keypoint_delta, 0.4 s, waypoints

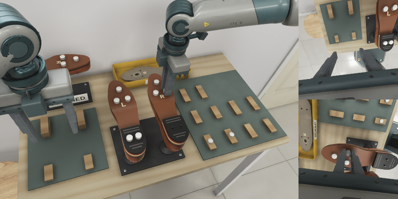R 98 552 491, 0 100 0, 31 0 -95, 17. L -184 460 263, 0 100 0, 95 0 31, 77. Base. Camera 736, 6 78 62, 100 -7 0

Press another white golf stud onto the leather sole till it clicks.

R500496499496500513504500488 L501499499499501501499501501 B500500500
